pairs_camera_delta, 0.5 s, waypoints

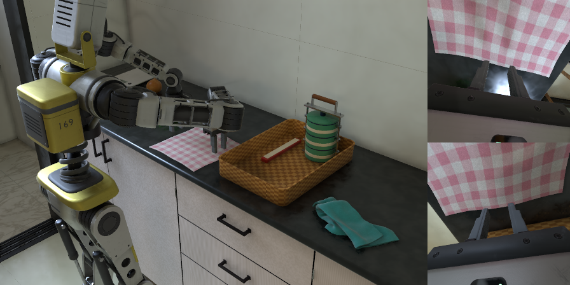R 19 18 1858, 2 88 48, 72 -35 60, 36. L -148 -62 2011, 2 88 48, -72 35 -60, 36. Base. Camera 962, -2 -87 -48

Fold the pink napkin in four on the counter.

R: position x=+1 y=+28 z=+16 | L: position x=+1 y=+30 z=+16
